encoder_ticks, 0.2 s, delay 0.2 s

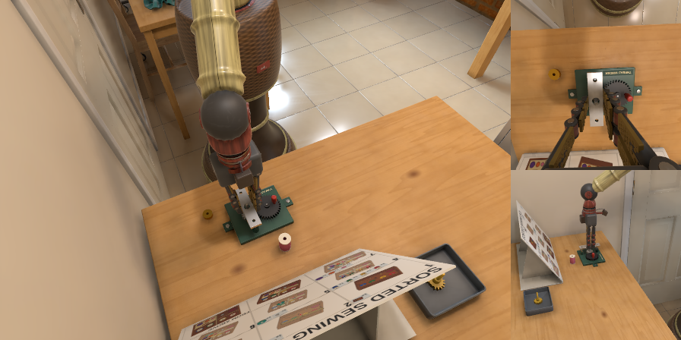R joints 34 52 12 63 1 52 -19, 660 -420 72, 1 1 -100, 27 96 1, 27. Torso joints 248. Camera 1016 -604 714, -52 32 -79, 62 78 -9
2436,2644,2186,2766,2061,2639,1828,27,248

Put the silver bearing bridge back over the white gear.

2436,2646,2188,2766,2061,2635,1828,21,248
